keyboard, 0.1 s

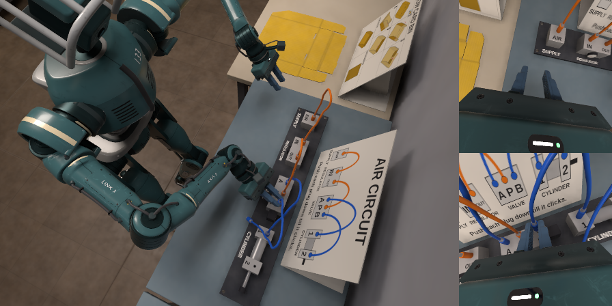R 100 897 269, 68 58 -45, -56 0 -83, 12. L 133 866 697, 55 79 -26, -42 0 -91, 32. Base. Camera 1836, -5 90 44, 100 5 0

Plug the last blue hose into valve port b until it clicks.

R> x12
